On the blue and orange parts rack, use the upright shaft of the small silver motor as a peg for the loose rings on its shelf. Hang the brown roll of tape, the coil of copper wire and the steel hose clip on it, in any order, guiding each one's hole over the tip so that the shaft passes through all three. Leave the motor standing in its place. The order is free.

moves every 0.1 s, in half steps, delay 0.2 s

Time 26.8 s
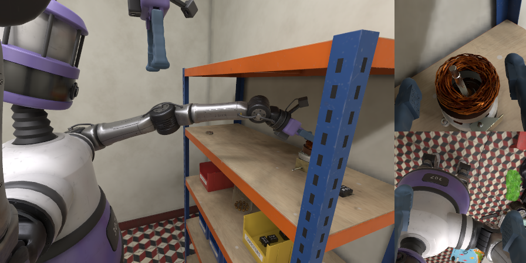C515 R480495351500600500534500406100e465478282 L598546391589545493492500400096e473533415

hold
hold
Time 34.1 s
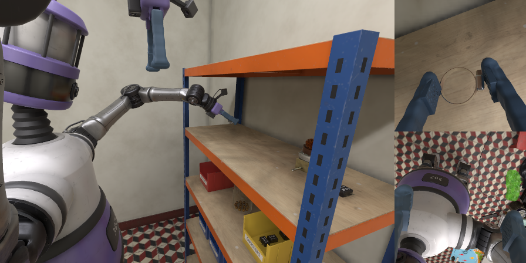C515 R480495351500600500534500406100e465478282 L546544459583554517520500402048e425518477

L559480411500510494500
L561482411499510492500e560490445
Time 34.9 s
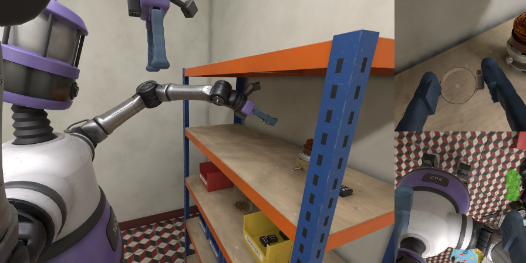C515 R480495351500600500534500406100e465478282 L573536420589545505505500400048e452515453

L565492416500510494500
L561494423501508496500
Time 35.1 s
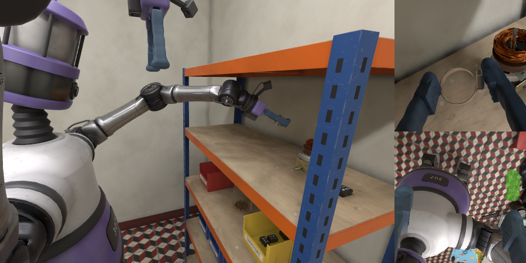C515 R480495351500600500534500406100e465478282 L580534411590544501501500400048e458517444

L553498436501508496500
L542502455
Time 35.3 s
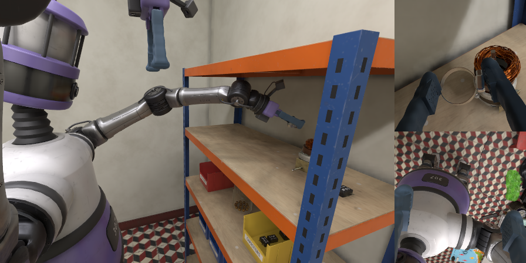C515 R480495351500600500534500406100e465478282 L588533401591542498497500400048e464521434

L531502471499504498500
L515502487
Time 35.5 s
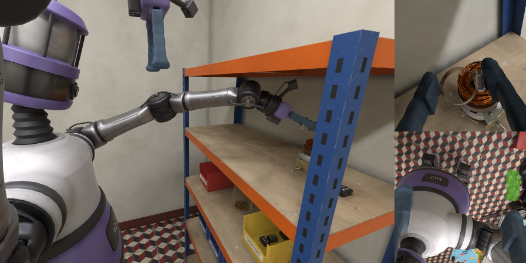C515 R480495351500600500534500406100e465478282 L593533394591541495494500400048e469525424

hold
L501500502
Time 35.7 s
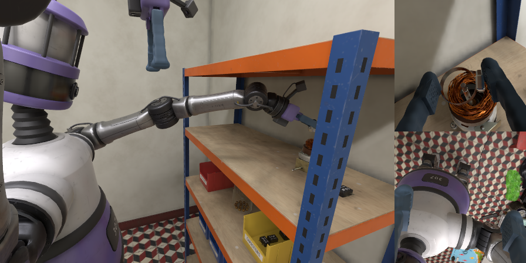C515 R480495351500600500534500406100e465478282 L597534390591541493493500400048e471529415

hold
hold
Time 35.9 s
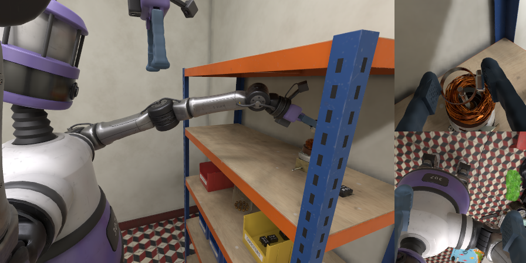C515 R480495351500600500534500406100e465478282 L597534390591540493493500400048e472529414

L500518500501500502500
L500536500501500504500
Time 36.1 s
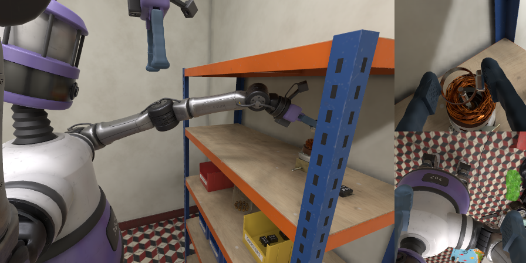C515 R480495351500600500534500406100e465478282 L598534390591540493493500400048e472530414

L500536500501500504500
L500526500499500504500
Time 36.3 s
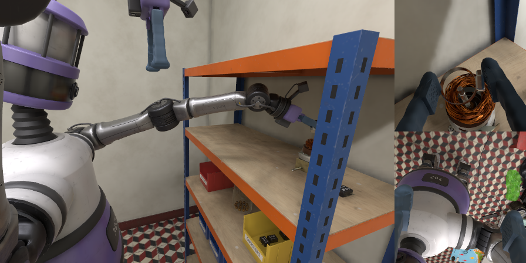C515 R480495351500600500534500406100e465478282 L598535390591541493493500400048e472530414

L500514500
hold
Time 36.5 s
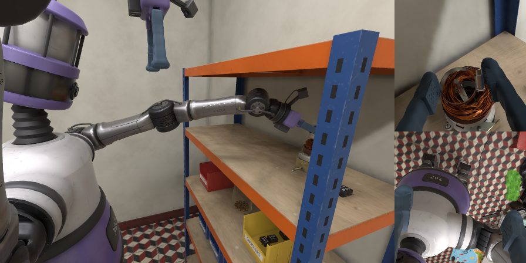C515 R480495351500600500534500406100e465478282 L598539390591542493493500400048e472531415

hold
L500500500500500500515
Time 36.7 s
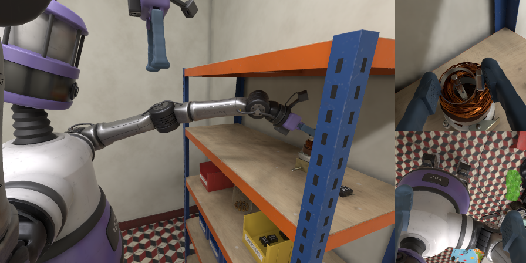C515 R480495351500600500534500406100e465478282 L598541390590543493493500400048e472532416

hold
hold
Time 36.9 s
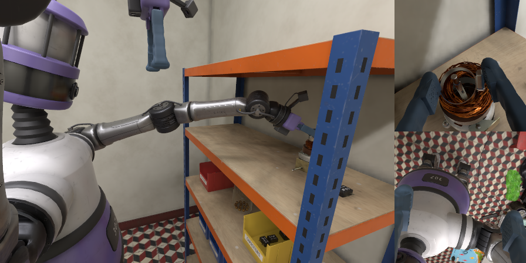C515 R480495351500600500534500406100e465478282 L598541390590543493493500400048e472532416

hold
hold
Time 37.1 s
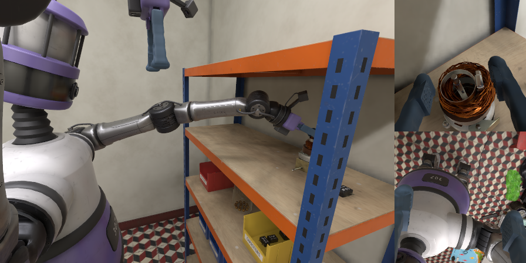C515 R480495351500600500534500406100e465478282 L598541390590543493493500400063e472532416

hold
L479490501501500497500
L454482502500500494500
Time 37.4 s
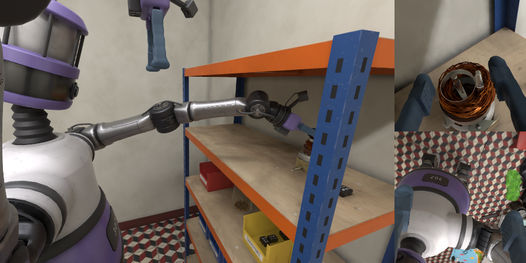C515 R480495351500600500534500406100e465478282 L598541390590543493493500400063e472532416

L432482510500500494500
L416486508498500494500
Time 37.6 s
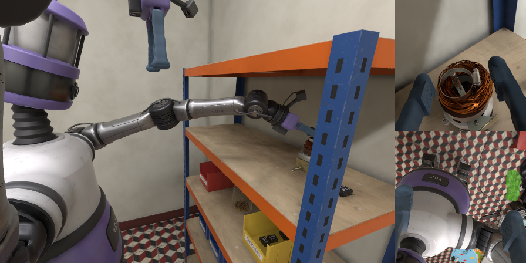C515 R481495351500600500534500406100e465478282 L595540390591542494493501400063e471530419

L406490508499500496500
L397494506
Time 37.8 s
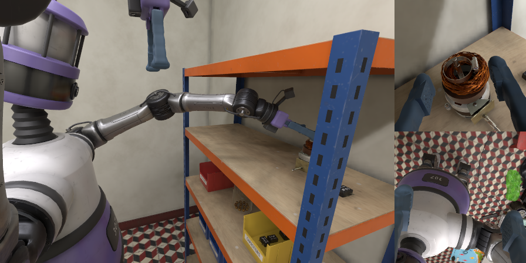C515 R480495351500600500534500406100e465478282 L587538391592539494493501400063e467523429

L399496508
L408498509e447466551
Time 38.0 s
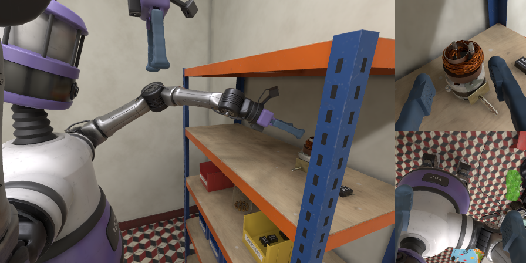C515 R480495351500600500534500406100e465478282 L576537391592538493493500400063e460516438

L428500505e457476537
L450502502e470486524
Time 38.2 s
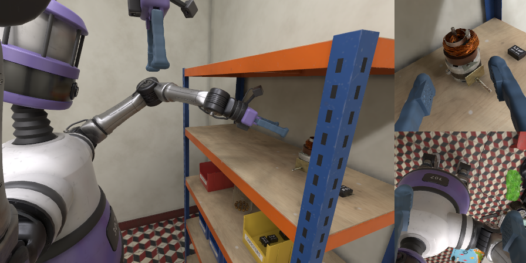C515 R480495351500600500534500406100e465478282 L567537392592538493493500400063e454512446

L473502500
L490500501
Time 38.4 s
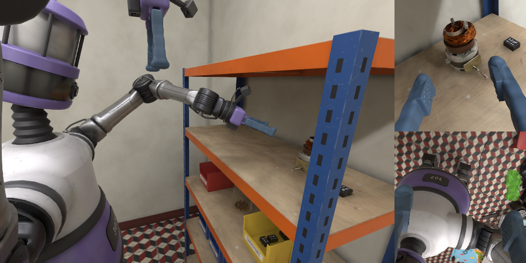C515 R480495351500600500534500406100e465478282 L558537393592538493493500400063e449509450

hold
hold
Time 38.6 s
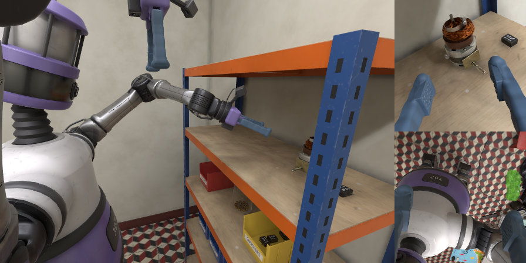C515 R480495351500600500534500406100e465478282 L555537393592538493493500400063e447508452

hold
hold
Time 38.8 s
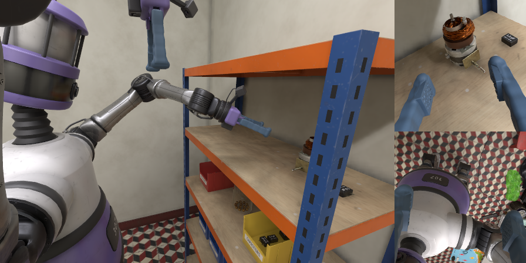C515 R480495351500600500534500406100e465478282 L555537393592538493493500400063e447508452

hold
hold
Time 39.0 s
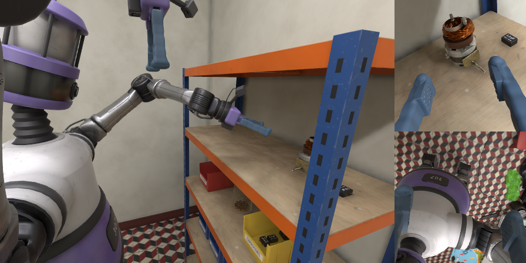C515 R480495351500600500534500406100e465478282 L555537393592538493493500400063e447508452

hold
hold
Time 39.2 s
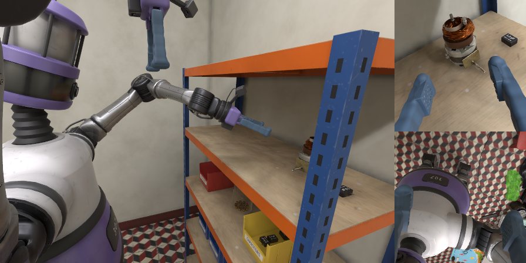C515 R480495351500600500534500406100e465478282 L555537393592538493493500400063e447508452

hold
hold
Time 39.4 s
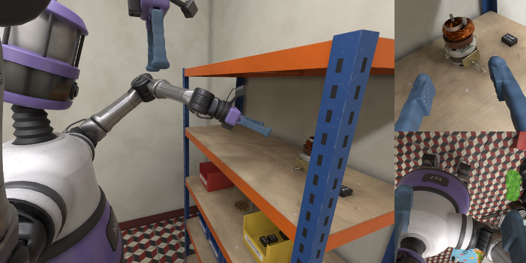C515 R480495351500600500534500406100e465478282 L555537393592538493493500400063e447508452

done
